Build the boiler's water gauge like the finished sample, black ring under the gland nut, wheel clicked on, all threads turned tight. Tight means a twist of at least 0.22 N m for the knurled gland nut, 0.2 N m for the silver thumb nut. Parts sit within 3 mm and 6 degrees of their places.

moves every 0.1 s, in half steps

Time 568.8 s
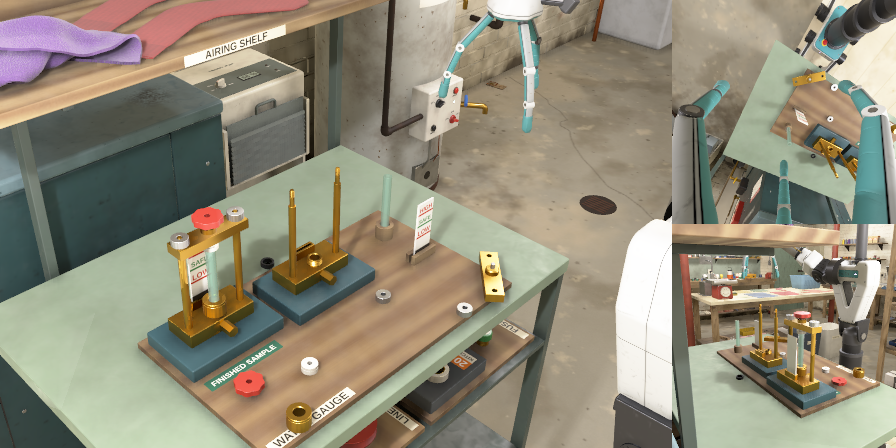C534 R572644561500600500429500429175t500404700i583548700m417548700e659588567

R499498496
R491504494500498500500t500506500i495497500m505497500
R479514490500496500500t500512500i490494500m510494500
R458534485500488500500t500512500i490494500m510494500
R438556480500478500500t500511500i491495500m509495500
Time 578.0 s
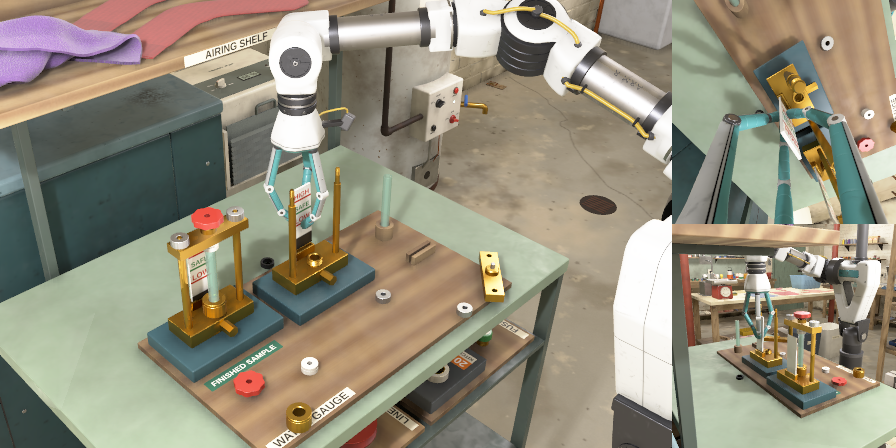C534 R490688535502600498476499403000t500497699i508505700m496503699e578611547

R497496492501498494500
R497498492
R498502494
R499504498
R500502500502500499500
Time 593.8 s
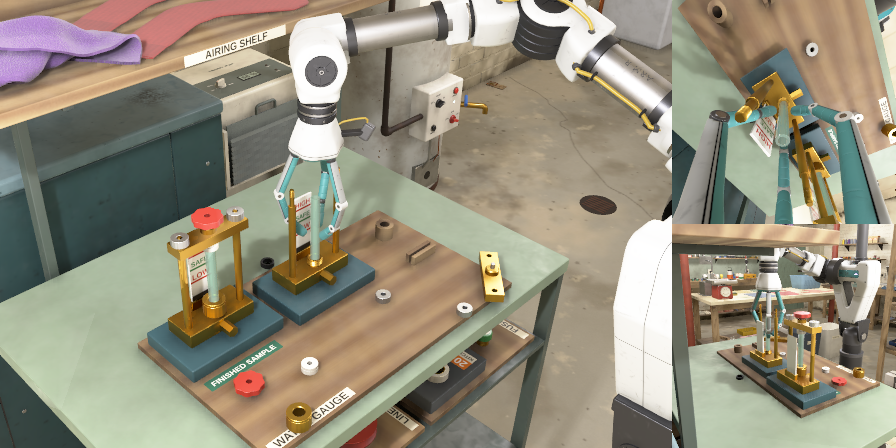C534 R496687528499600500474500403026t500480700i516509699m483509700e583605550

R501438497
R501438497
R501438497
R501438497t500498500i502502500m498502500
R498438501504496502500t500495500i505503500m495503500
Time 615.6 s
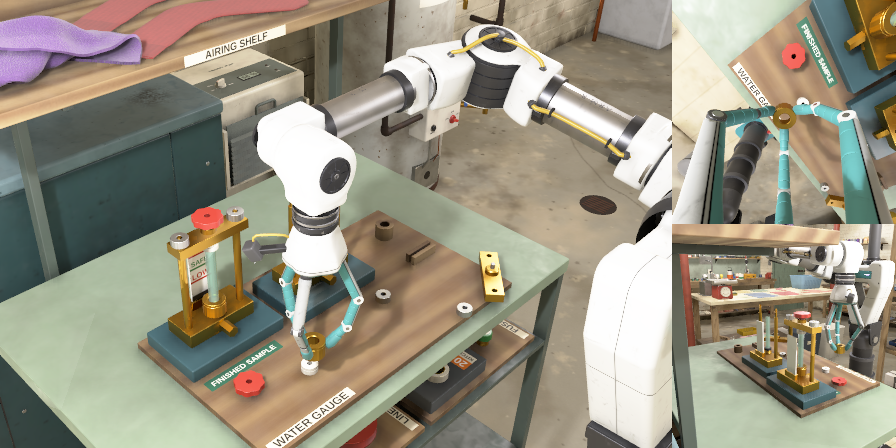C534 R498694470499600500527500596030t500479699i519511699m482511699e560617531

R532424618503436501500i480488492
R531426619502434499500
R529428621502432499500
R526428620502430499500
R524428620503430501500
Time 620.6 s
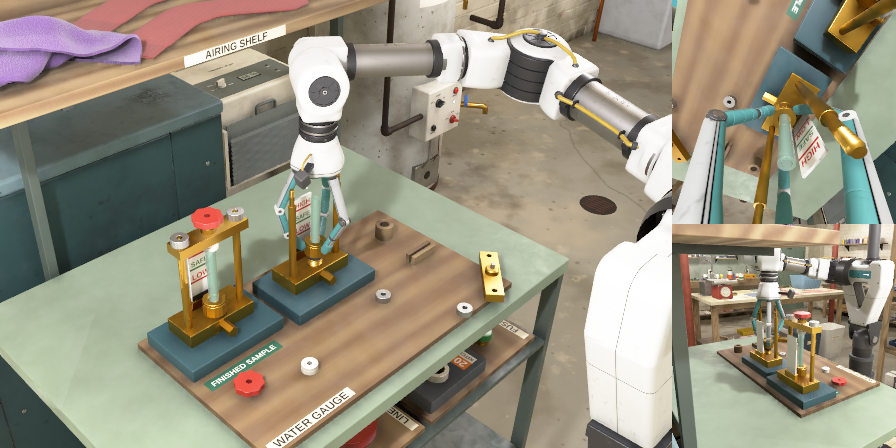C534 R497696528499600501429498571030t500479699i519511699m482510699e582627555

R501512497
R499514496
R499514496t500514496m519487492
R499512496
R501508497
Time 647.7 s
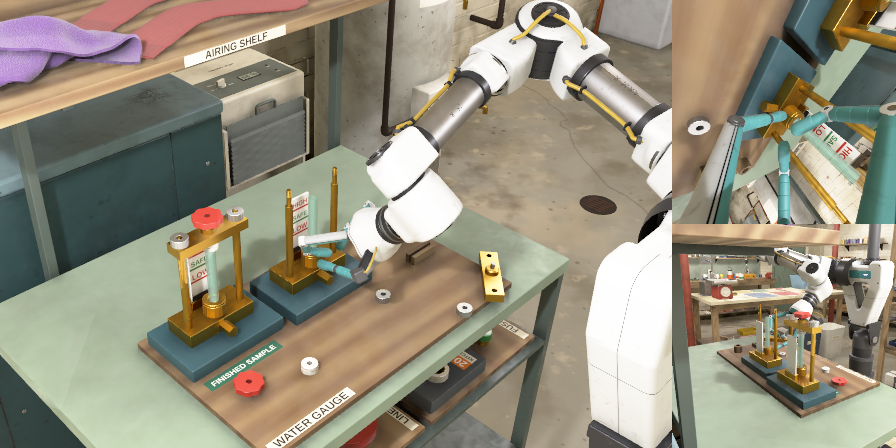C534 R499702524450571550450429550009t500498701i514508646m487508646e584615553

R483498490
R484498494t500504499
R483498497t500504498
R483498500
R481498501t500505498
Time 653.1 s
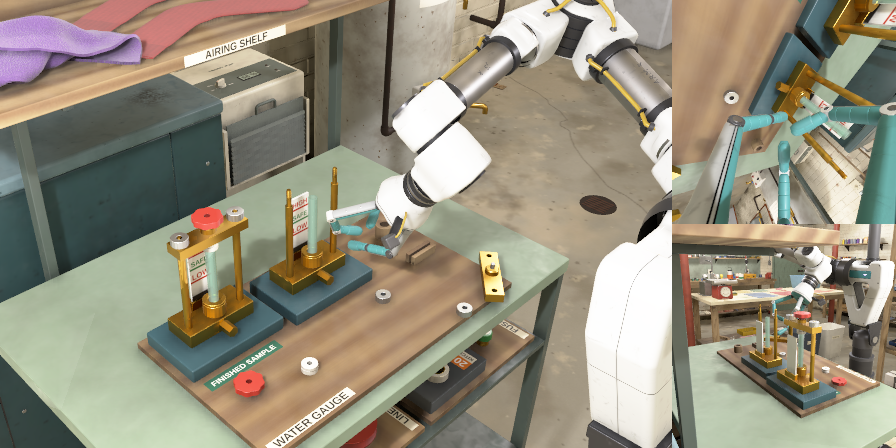C534 R512689521458580542443440557008t500500699i514508646m487508646e595607557

R501390456467500469500
R500392457470498470500
R499402460473498475500
R500418464479498480500
R499444474487500487500
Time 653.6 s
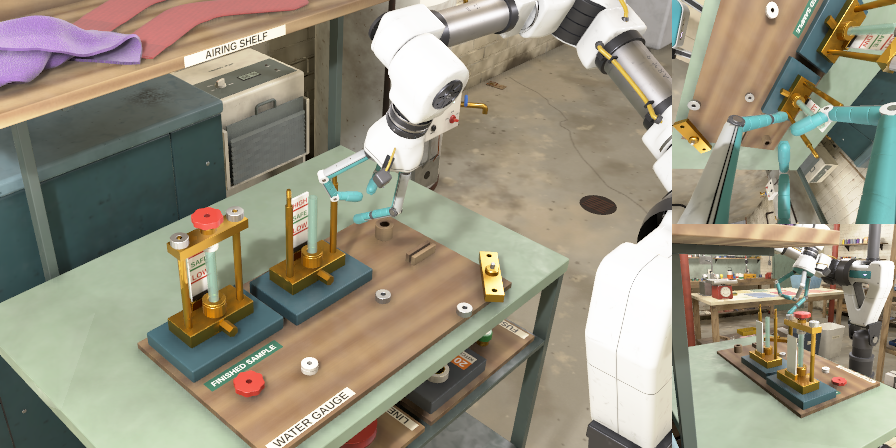C534 R513671512473593526434463565008t500500699i514508646m487508646e597602555

hold
hold
hold
hold
Rt500499500m500500501
Rt500486504i505503514m494503515
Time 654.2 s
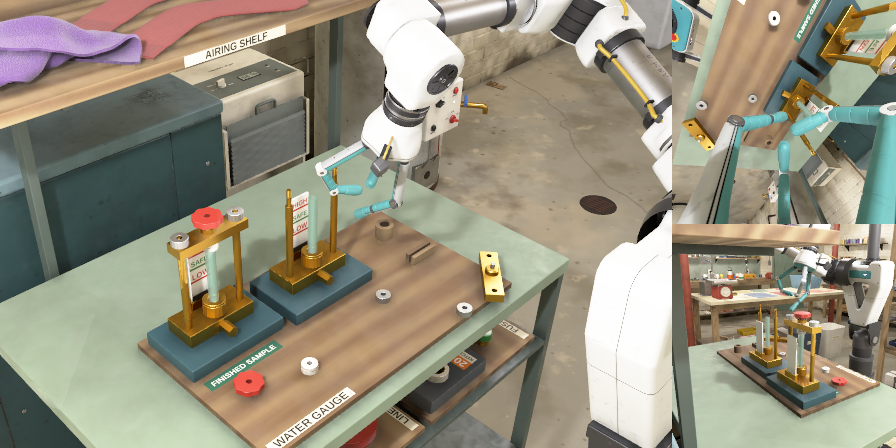C534 R513668511475594524434465566009t500499700i514508647m486508647e596601554

Rt500459509i525514540m475514541
Rt500432505i551530549m449530549
Rt500429496i559534532m441534531
Rt500455493m462522510
Rt500477494
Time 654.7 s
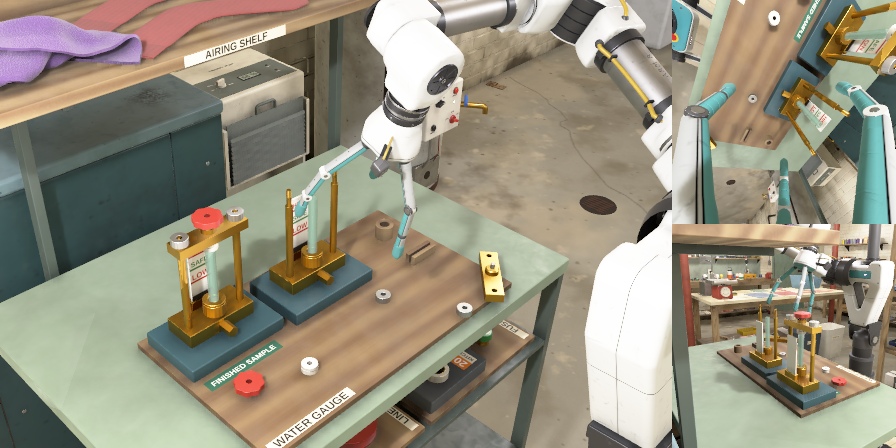C534 R513668511475594524434465566173t500410702i581547700m419547700e596601554

Rt500491497i504502500m496502500
hold
R499496498t500502500i497499500m502499500
R488488508498498497500t500508500i492495500m508495500
R476478521494498492500t500512500i490494500m510494500
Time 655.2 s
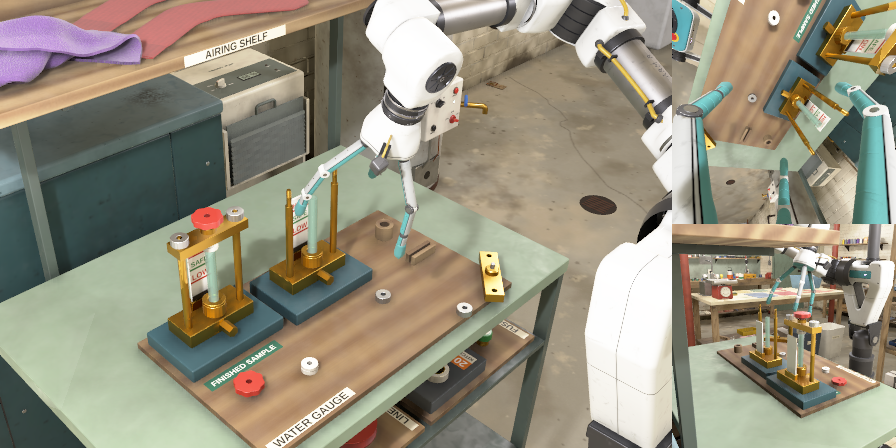C534 R513668512476594524433466566165t500411700i577544700m423544700e596601554

R457470539487496485500t500511500i491495500m509495500
R441466555481494479500t500511500i491495500m510495500
R429470566478492474500t500511500i491495500m509495500
R426478570475490471500t500511500i491495500m509495500
R431496562476490473500t500511500i491495500m509494500
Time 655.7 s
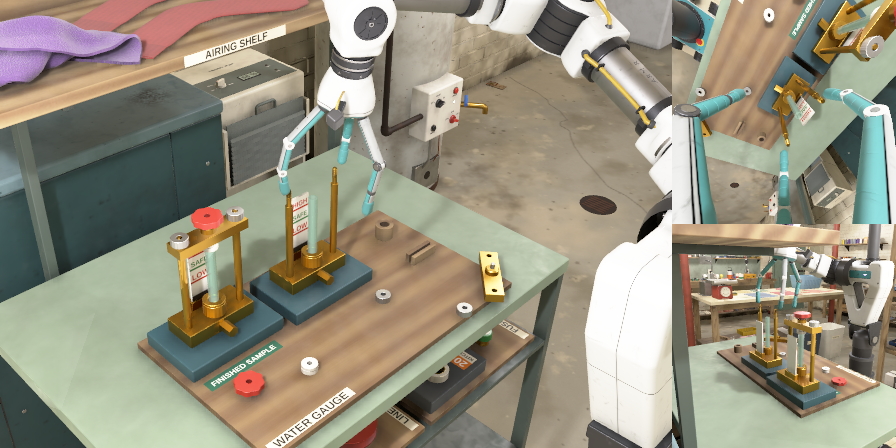C534 R502663523491599509426487566129t500430700i562536700m438536700e590605552

R443514551480492477500t500511500i491495500m509494500
R460530534485496486500t500511500i491495500m509495500
R477534520490498490500t500511500i491495500m510495500e476526493
R490526510t500511500i491494500m510495500
Rt500511500i490494500m510494500
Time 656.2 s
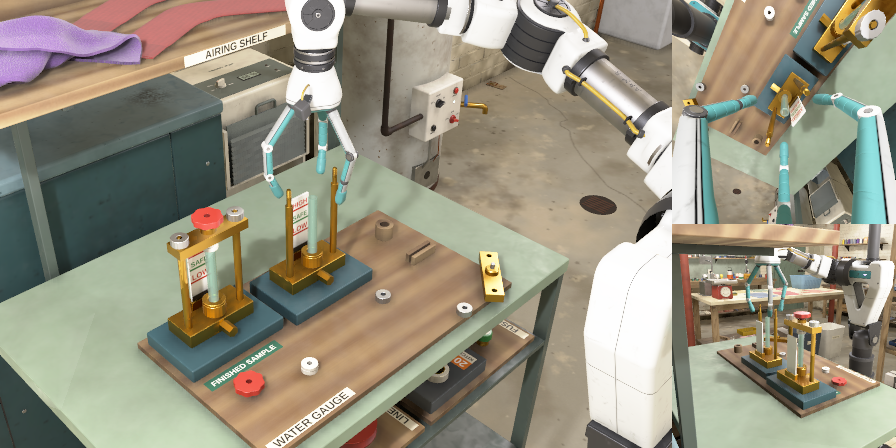C534 R496668528500600500424500565093t500449700i547527700m454527700e581610549

Rt500512500i490494500m510494500
Rt500512500i490494500m510494500
Rt500512500i489494500m510494500
Rt500513500i489494500m511494500
R499500496t500506500i489494500m511494500
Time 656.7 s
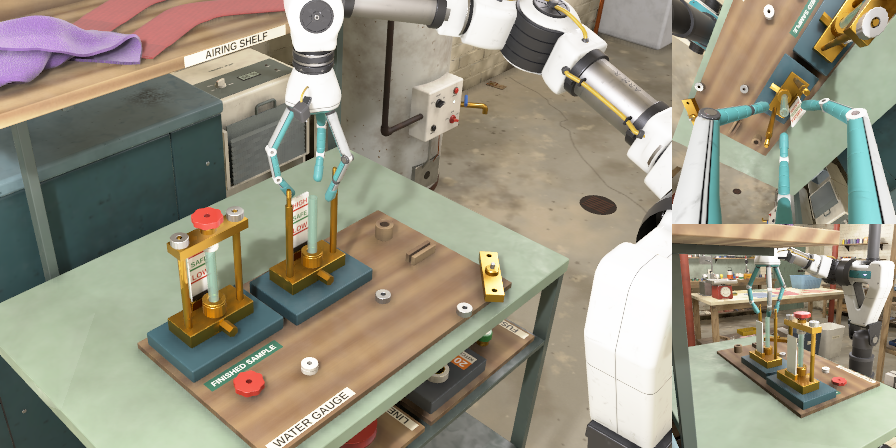C534 R496668529500600500424500565053t500470700i530517700m471517700e581611549

R499516496t500505500i495497500m505497500
R499536496t500502499i498499499m501499499
R499564496t500508498i493496498m506496498
R501584497t500501500i498499500m502499500
R501600497
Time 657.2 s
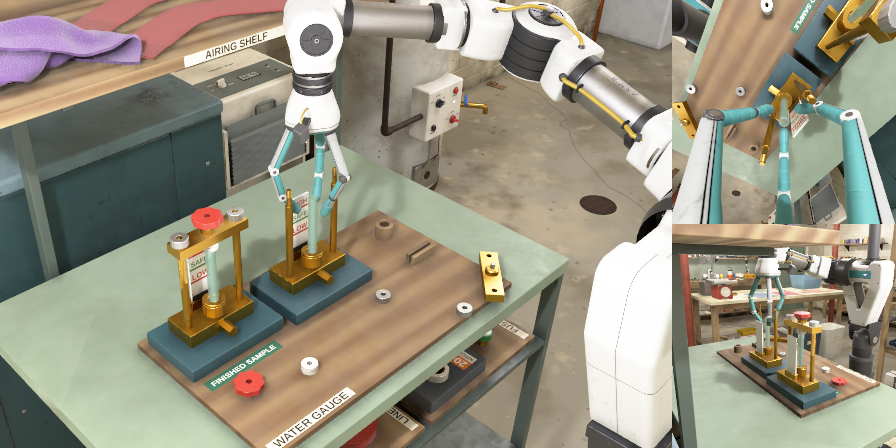C534 R496679528500600500424500565039t500474699i523513699m477513699e581615551

R501604497500498500500
R501600497500492500500
R501588497501484502500
R501572497501480502500
R501554497501482502500
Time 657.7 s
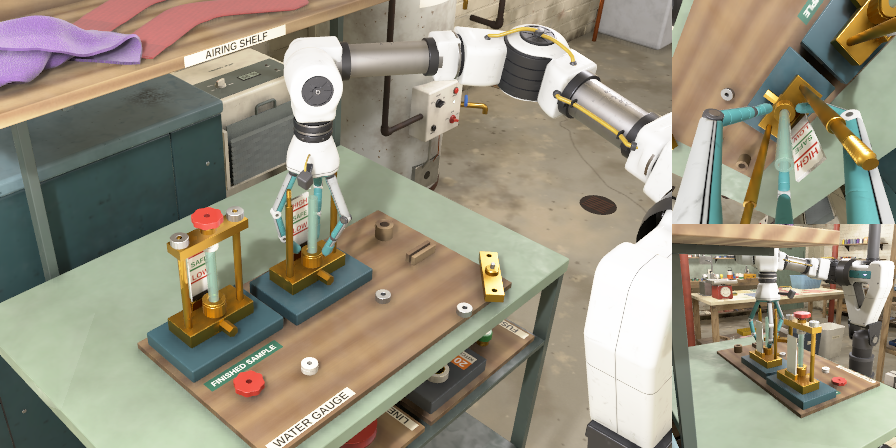C534 R496697528500600500419500558042t500473700i524514700m476514700e581624553

R499534496
R499518496500494500500
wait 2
R501498497
hold
Rt500505500i495497500m504497500
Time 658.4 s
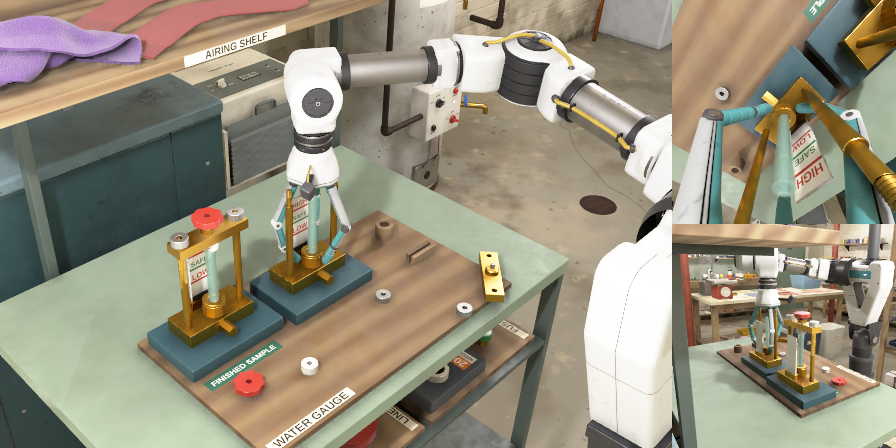C534 R495700528500600500417500555041t500473700i524514700m477514700e581627554

hold
Rt500505500i495497500m505497500
Rt500501500i499499500m501500500
Rt500510497i487492496m513493496
Rt500521492i473485489m526485489
Rt500529488i463479482m536479482
Rt500528489m535479483
R499496496500504500500t500527490
R499496496500512500500i463481483
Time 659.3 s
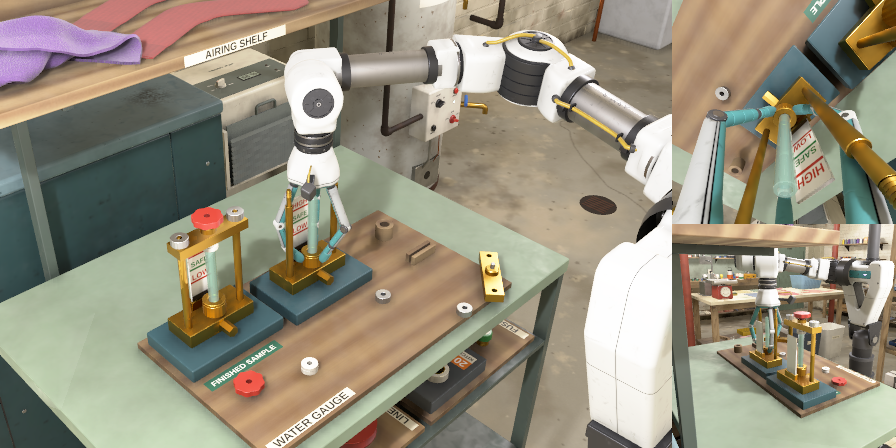C534 R496701528500600500417500555029t500480698i519510699m482512699e581627554

R499496496500522500500
R498496497500528500500
R498496497500530500500
R498496497500530500500e499494498
R499496498500530500500i462484483m533477484
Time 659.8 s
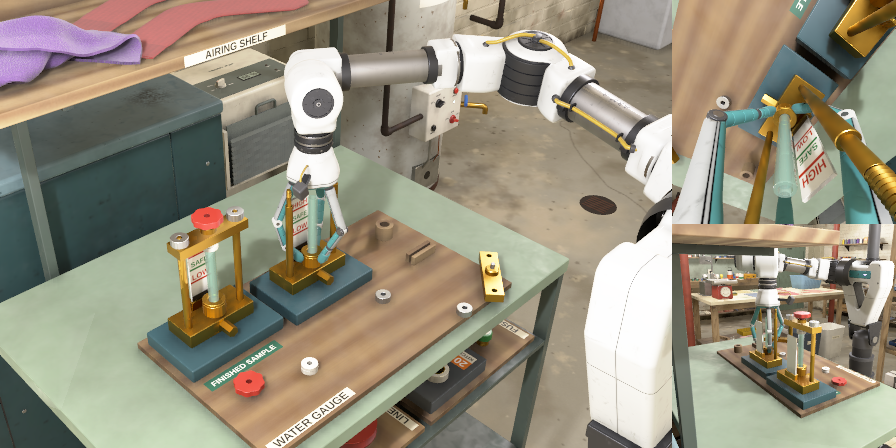C534 R496701528500600500427500568029t500480698i520508699m483512699e581627554

R499496498500530500500i460486483m532476484
R499496498500530500500
R499496498500532500500t500526491i459488483m531473484
R499496498500528500500i458490483
Ri458491482m530471483
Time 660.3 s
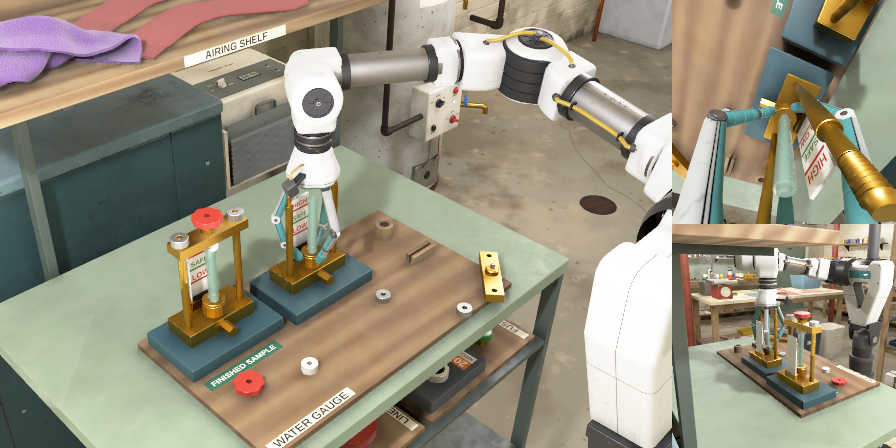C534 R496701528500600500442500581029t500481698i520506699m483514699e581626554

hold
Ri457493482m530470483
hold
Ri457494483m529469483
Rt500520493i465491486m526479487
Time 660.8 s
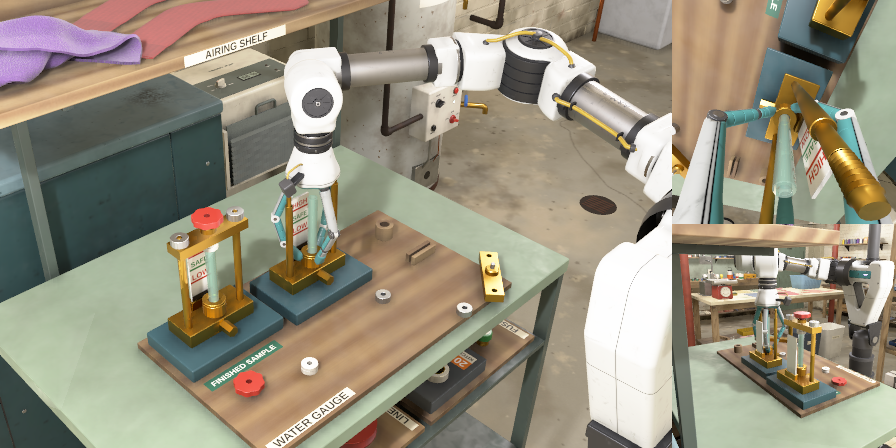C534 R495701528500600500445500583029t500481698i520507699m483513699e581626554

R501496497500496500500t500508498i486498497m510490497
R501496497500488500500t500499500i501500500m500501500
R501496497500480500500t500499500i501501500m499500500
R501498497500478500500t500499500i501501500m499500500
R501498497501478502500t500499500i501501500m498500500
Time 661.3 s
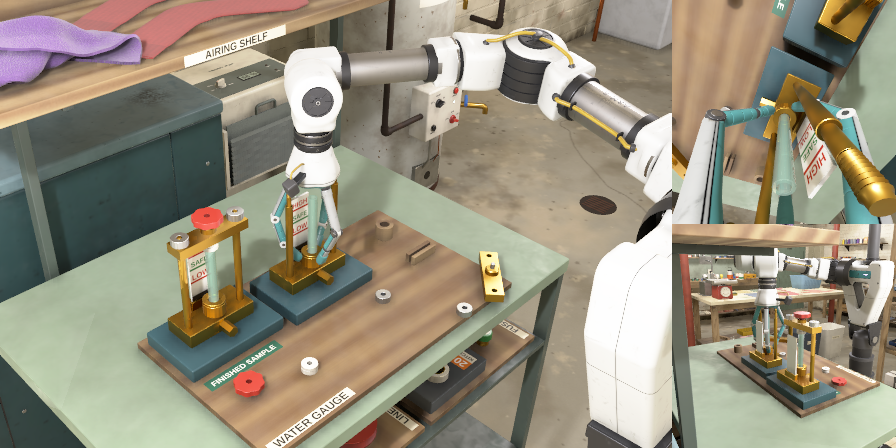C534 R495700528500600499438500578034t500478699i523507700m481515699e581626554

R501498497503476501500t500498500i502502500m498501500
R501498497502462499500t500498499
R501498497502448499500
R501498497500454500500t500498501i500502500m499499500
R501498497500470500500i500503500m498499500
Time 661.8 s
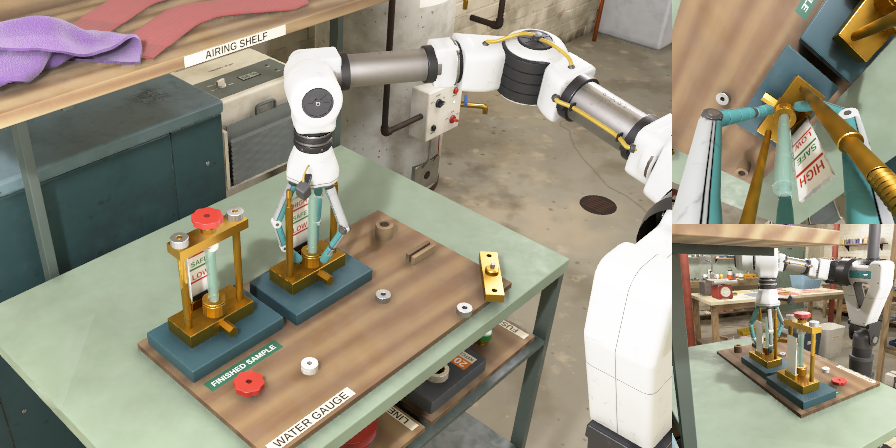C534 R496700528500600500420500560039t500475698i524510700m479515700e581627554

Rt500498501i500503500m498499500
Ri500502500
Rm499499500
hold
Rt500504500i495498500m504497500
hold
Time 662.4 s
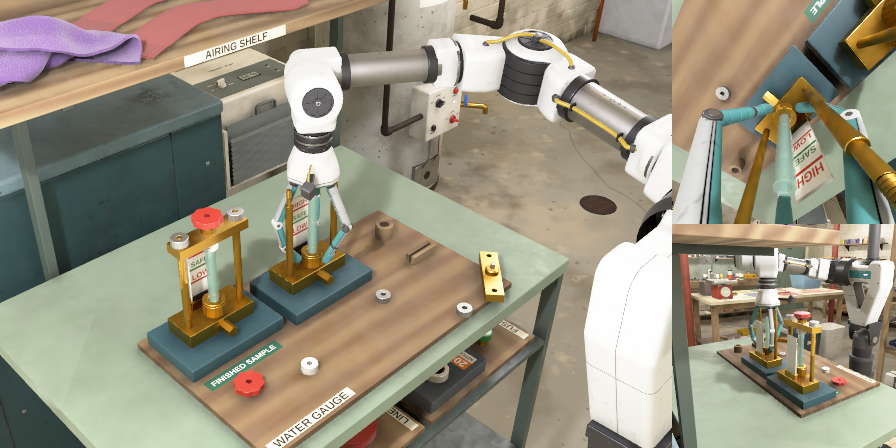C534 R496700528500600500417500555039t500474699i523512700m477513700e581627554

Rt500504500i495498500m504497500
Rt500504501i499500500m504497500
Rt500504501m501500500
Rt500508497i487493496m512493496
Rt500516493i475486490m523487490
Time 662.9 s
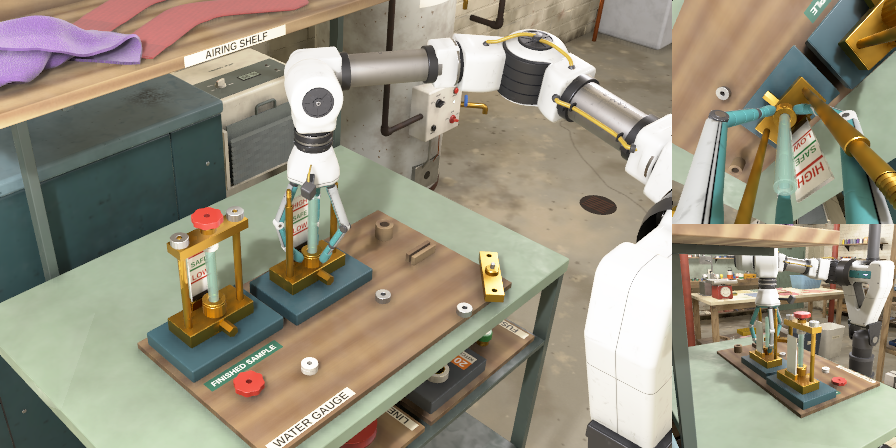C534 R496700528500600500417500555030t500480699i520511700m481511700e581627554

Rt500518493i473484489m526484489
R499496496500504500500t500519493i473485489m526485489
R499496496500512500500i472485488m526484489
R499496496500522500500t500520493i471485488m527484488
R499496496500528500500t500521493i469484487m529482488
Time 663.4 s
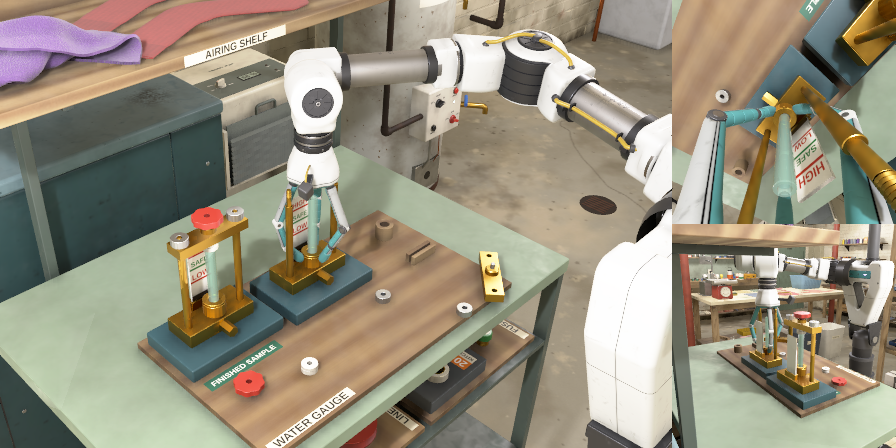C534 R496701528500600500421500561029t500480698i520509699m483512699e581627554

R499496496500530500500t500524491i465483485m532480485
R499496496500530500500t500526490i461482483m533477484
R499496496500528500500i460484483m532476484
R498496497500522500500i460486483m530474484
R497496495500518500500i459487483m529473484
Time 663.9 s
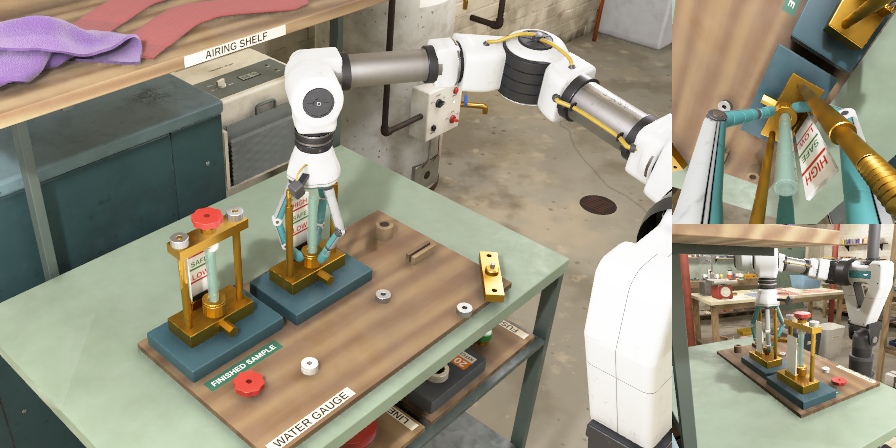C534 R496701529500600500432500573029t500480698i522507699m485514699e581627554

R497496495500514500500
R499498496500496500500i458488483m528472484
Ri457489483m528471484
hold
hold
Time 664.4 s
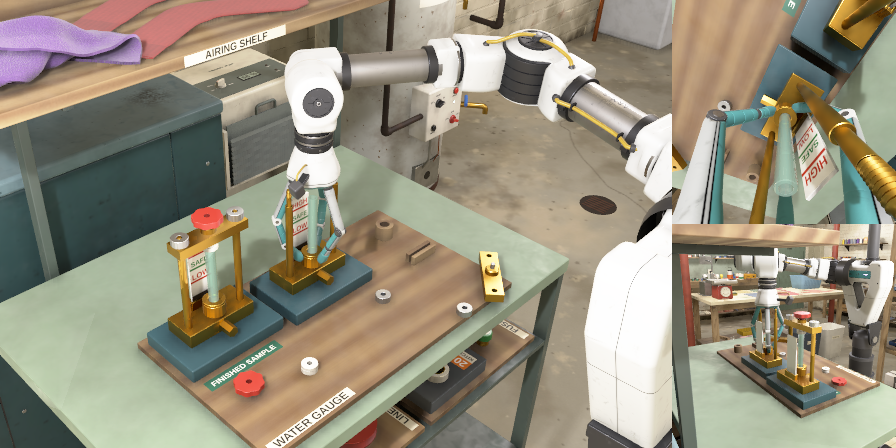C534 R496701529500600500431500572029t500480698i521508699m484513699e581627554

Ri457489483m528470484
R501498497500506500500
R501498497500512500500i457490483
R501498497500514500500
R501498497500512500500i456491482m527469483
hold
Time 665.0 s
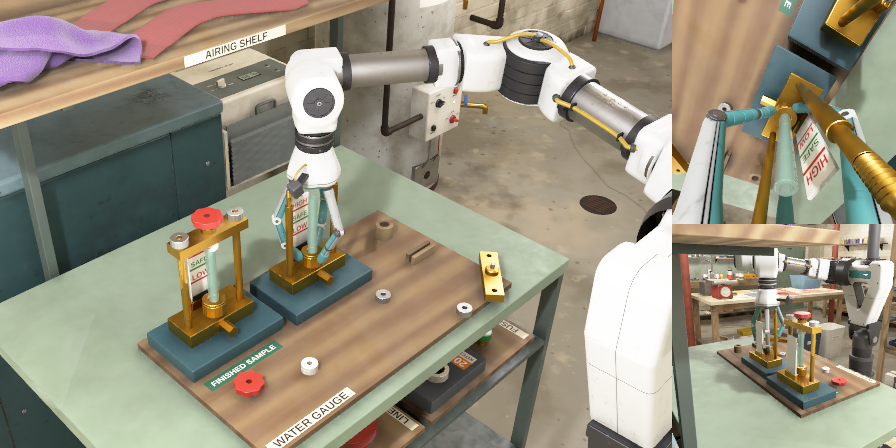C534 R496701529500600500434500575029t500480698i521508699m484513699e581627554

hold
Rt501526490i456492482m527468483
hold
Rt501522492i461492485m524472486
Rt500509498i484496496m510488496
Rt500499500i501500500m500501500
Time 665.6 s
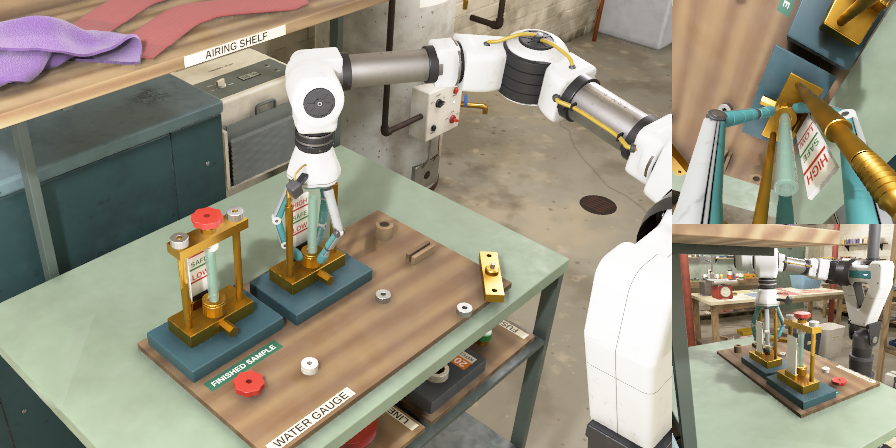C534 R496701529500600500435500576029t500480698i521508699m484513699e581627554

Rt500499500i501501500m499500500
Rt500499500i500501500m498500500
Rt500498500i500502500m498500500
Rt500497500i501502500m497500500
hold
Rt500500499i501501500m498501500
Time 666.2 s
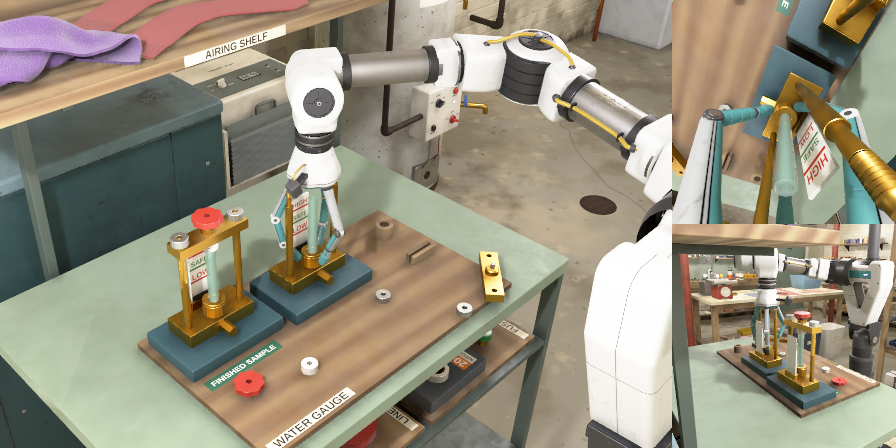C534 R496701529500600500436500577038t500475698i525511700m480515699e581627554

Rt500499500i500502500m498500500
Rt500498501m497499500
Ri499502500
hold
Rt500499500
hold
R499490496
R499470496
R499442496
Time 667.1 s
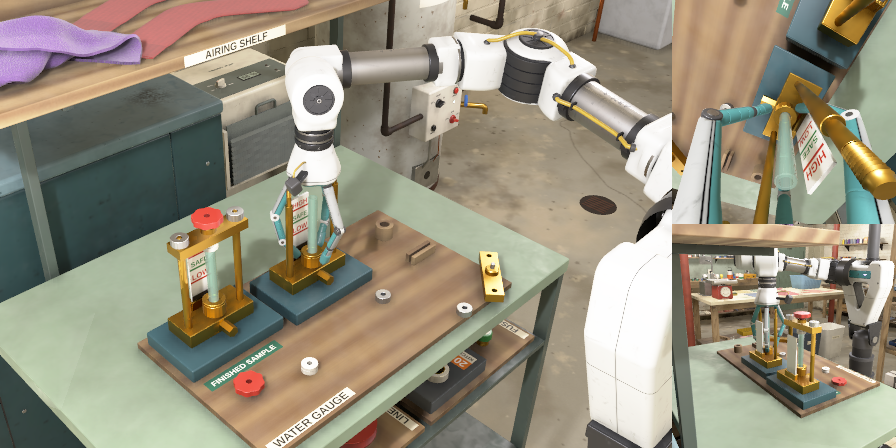C534 R496699529500600500436500577042t500473699i524513700m477514699e581626554

R501414497
R501396497
R501384497
R499380496i499500499
R501378494t500506499i491495498m508495498
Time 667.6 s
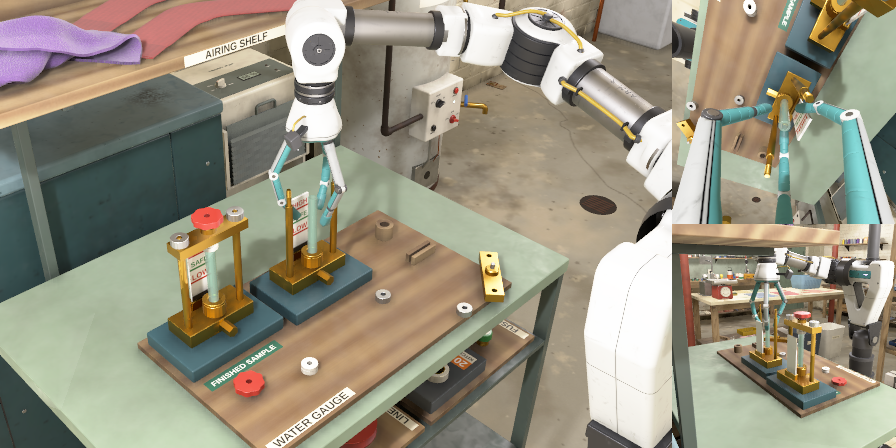C534 R496678529500600500436500577040t500473699i523513699m477514699e582617552

R507386488t500500501i499500500m500499500
R514406478t500504499i495497499m505497499
R526438463502498499500t500499501i503502501m497502501
R538482445e515484504
R544522429502496499500e518498512
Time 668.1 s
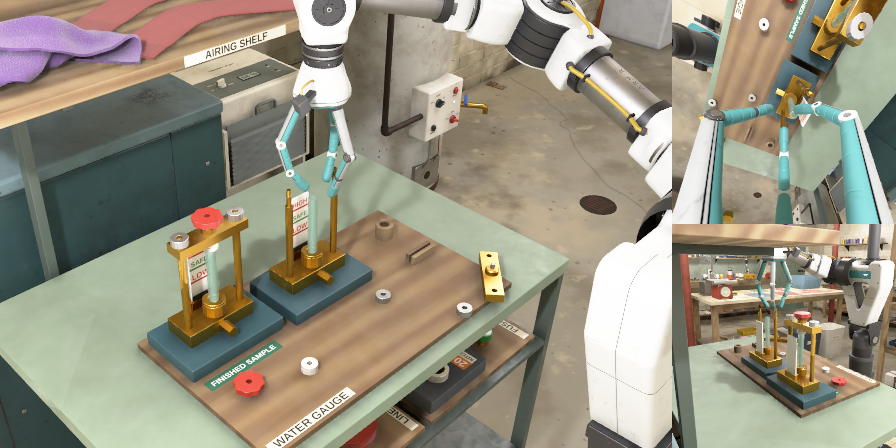C534 R500665523500600500435500576037t500475700i521512699m479512699e582609550

R541558411
R529576398500496500500
R514588389499496498500
R496592384499494498500
R482590384499494498500
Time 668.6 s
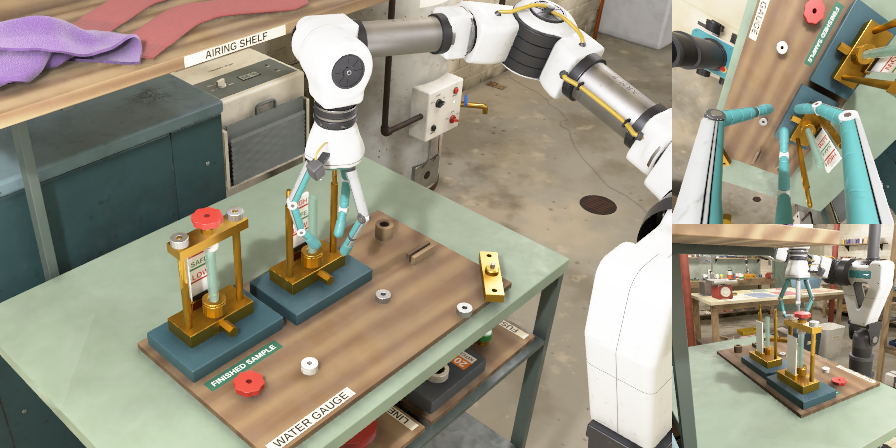C534 R504680503500600501433500574037t500475700i521512699m478513699e580613550

R470592385500494500500
R468592389500494500500
R467596394
R470596409498496501500
R476592426
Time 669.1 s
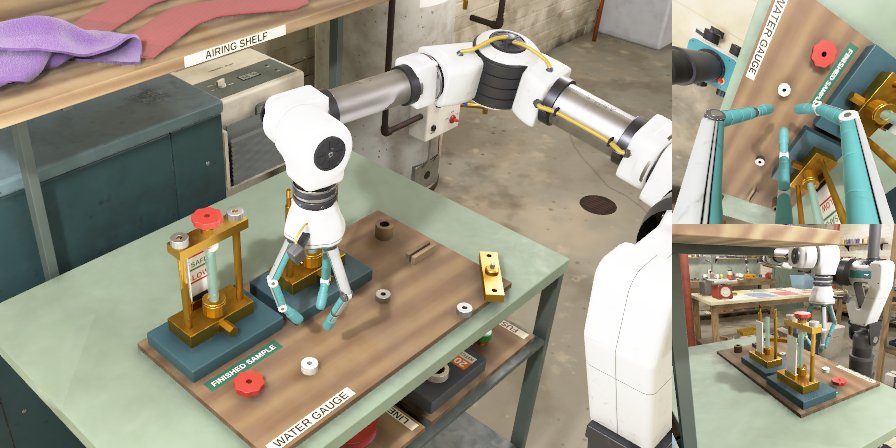C534 R497699483501600500431500572037t500475700i521512699m478513699e566622540

R483578451
R492558471
R498534487
hold
R499504496500498500500
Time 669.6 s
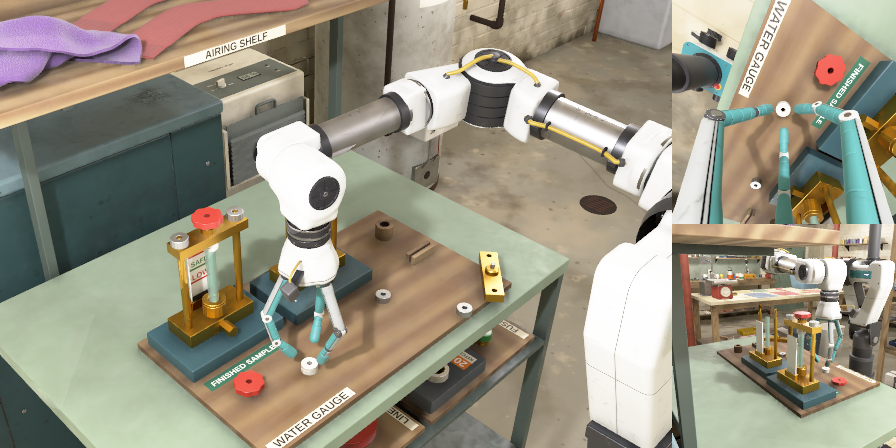C534 R496708478500600500430500572037t500475700i521512699m478513699e562628537

hold
hold
hold
R501512494
R503526493
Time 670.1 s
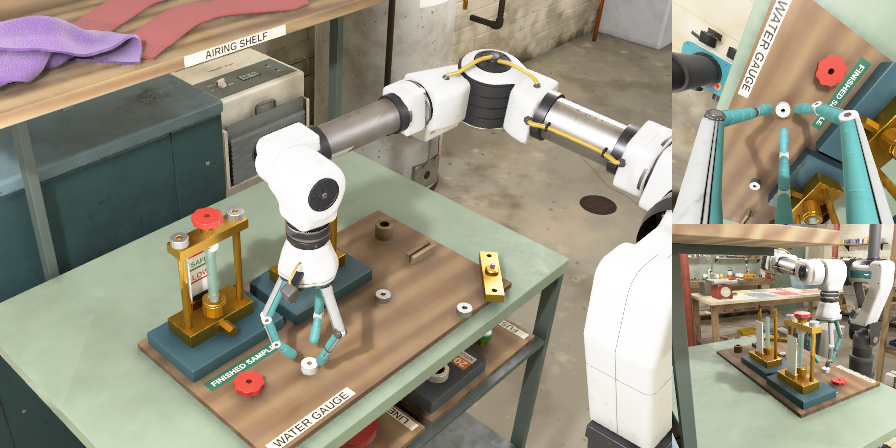C534 R496709478501600500430500571037t500475700i521512699m478513699e562629537

R503536493
R501534494501500502500
R501526497
R501516497
R501508497
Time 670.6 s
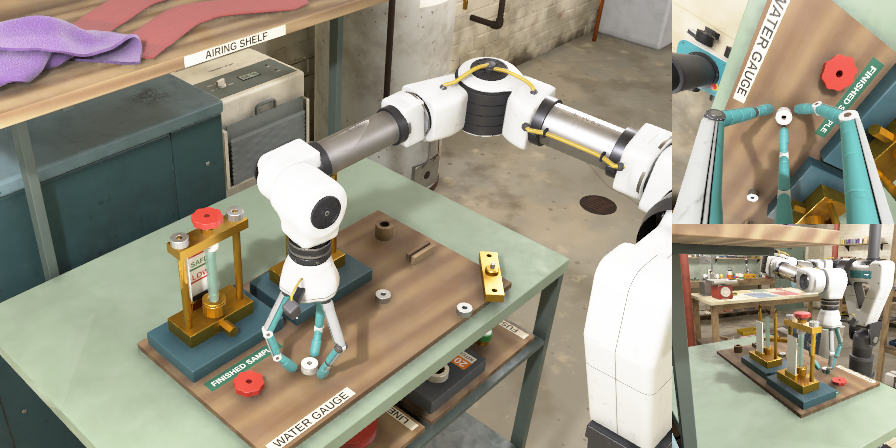C534 R496715478500600500430500571037t500475700i521512699m478513699e562632537

hold
hold
Rt500504500i498499500m502499500
Rt500509500i493496500m507496500
Rt500512500i490494500m510494500
Rt500506500i496497500m508495500
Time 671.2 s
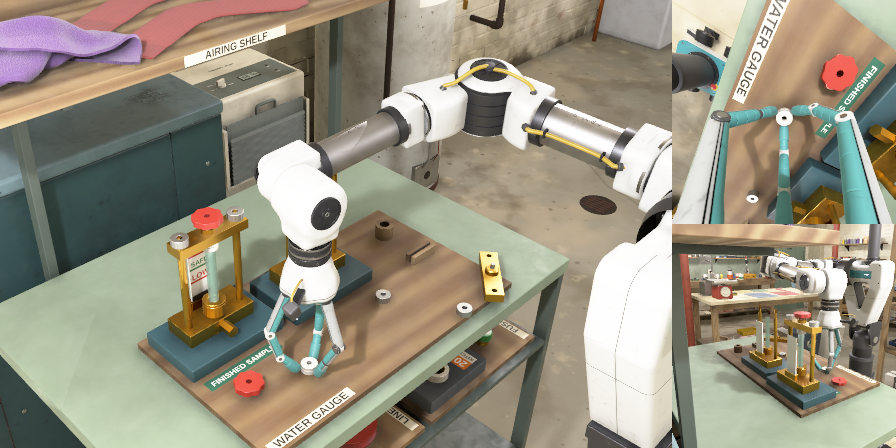C534 R496716478500600500430500571023t500483700i516509700m484509700e562632537

Rt500502499i498499499m501499499
Rt500506497i493496497m506497497
Rt500510496i487493495m511494495
Rt500511496i486491495m514492495
Ri486491495
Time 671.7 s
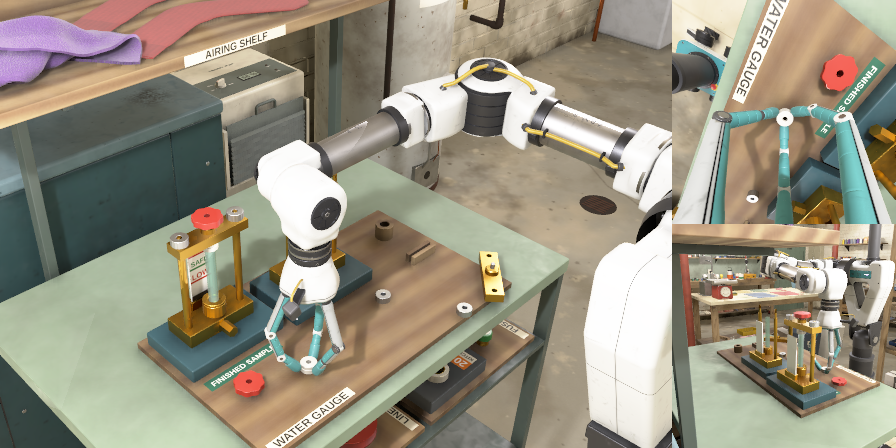C534 R496716478500600500430500571021t500485699i515509699m485509699e562632537

Rm514492495
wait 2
R502476499
R502454503e508472504
R506422515
R513402533
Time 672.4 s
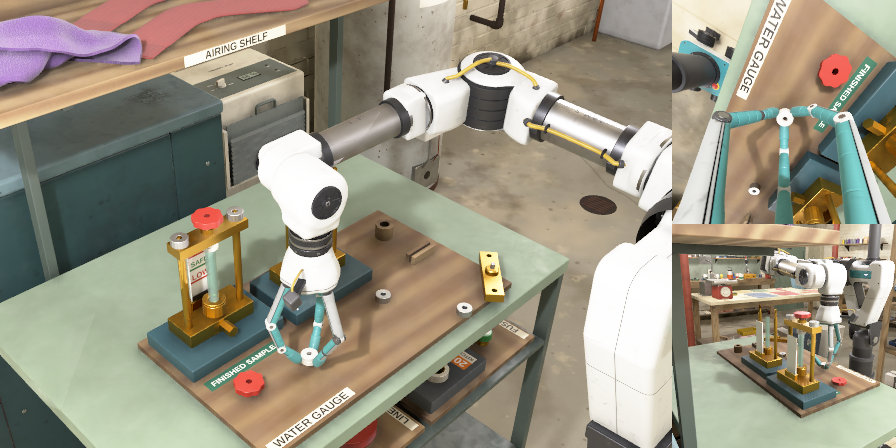C534 R496710479500600500430500571020t500485699i514509699m485509699e563629537

R520390554
R528388573
R534396588501500502500
R533400598
R532406604503500501500
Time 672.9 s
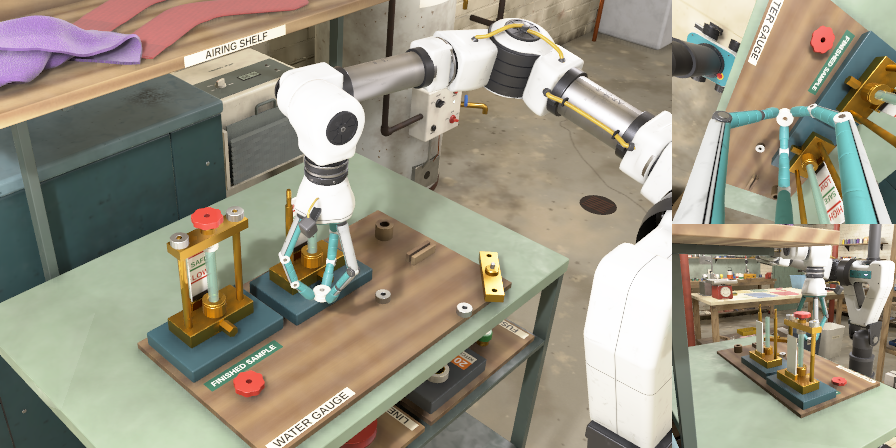C534 R501690493499600501430499571020t500485699i514509699m485509699e574618546

R527408607
R516408608503500501500
R502408605
R481410600503500501500
R464420590e502468489
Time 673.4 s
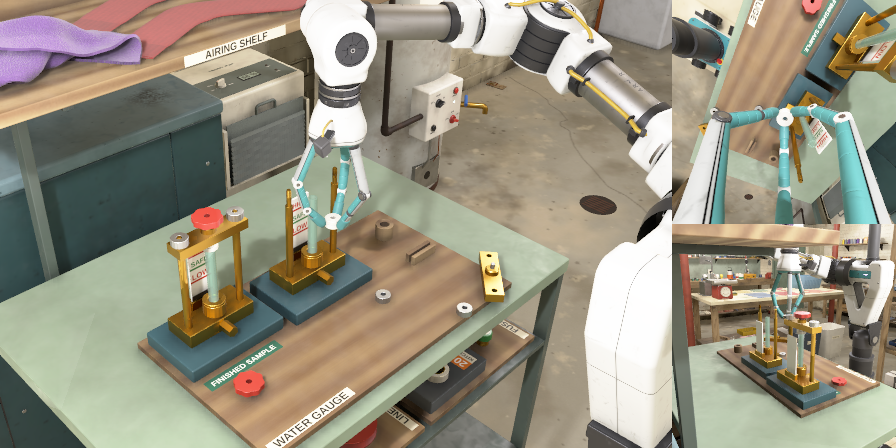C534 R504672515498600501430498571020t500485699i514509699m485509699e584612552

R455446577e489478483
R457472561
R467504540
R480522524
R490524510
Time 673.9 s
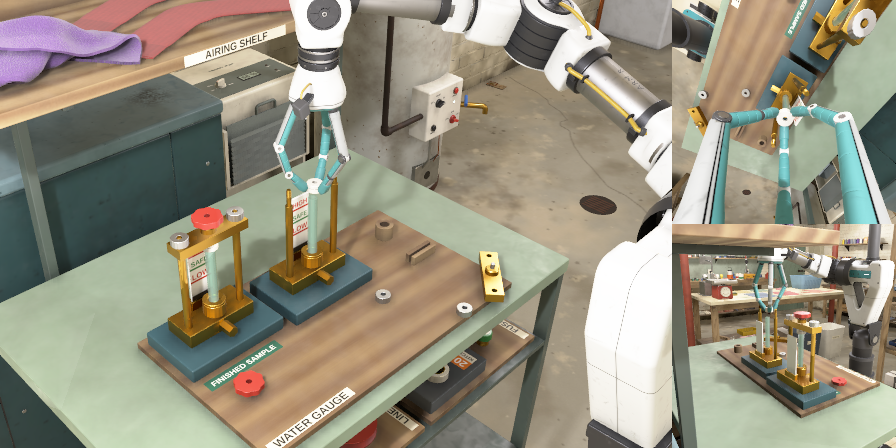C534 R496667527499600502430498571020t500485699i514509699m485509699e582610549

hold
R499504498501500502500t500509498i486492495m515493495
hold
hold
hold
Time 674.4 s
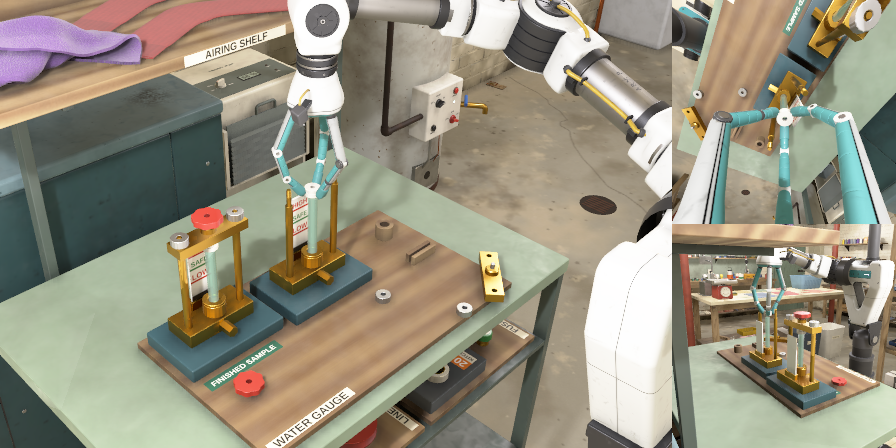C534 R496669528498600502430497571020t500485699i515509699m485510699e582611550

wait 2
R502500496
R502504496
R501510497
R501512497
R501514497
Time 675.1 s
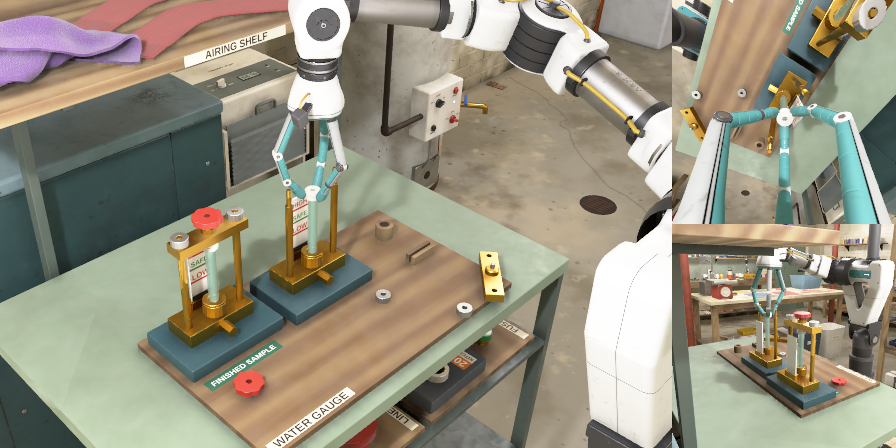C534 R496670528498600502430497571020t500485699i515509699m485510699e582611550

R501514497
R501510497
R501506497
hold
hold
